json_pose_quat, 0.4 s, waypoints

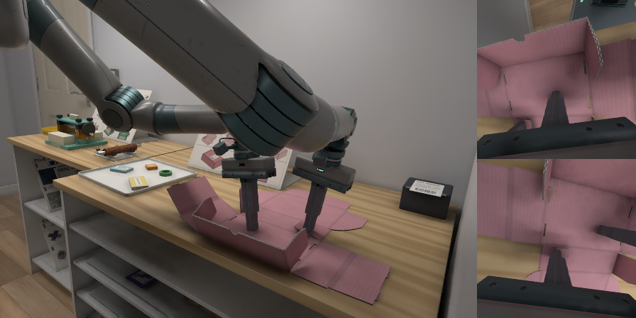R 655 -240 23, -5 13 -99, -35 93 14, 0. L 543 -159 16, -1 -22 -97, -34 92 -21, 0. Base. Camera 104 -730 375, 55 80 -26, 83 -56 4
{"right": {"position": [0.655, -0.240, 0.023], "rotation": [0.013, 0.177, -0.982, -0.070], "gripper": 0.000}, "left": {"position": [0.543, -0.159, 0.016], "rotation": [0.024, 0.169, -0.979, 0.110], "gripper": 0.000}, "base": [0.000, 0.000, 0.000]}

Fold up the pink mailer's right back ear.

{"right": {"position": [0.669, -0.273, 0.061], "rotation": [0.015, 0.177, -0.980, -0.086]}, "left": {"position": [0.544, -0.159, 0.009], "rotation": [0.024, 0.170, -0.979, 0.109]}}
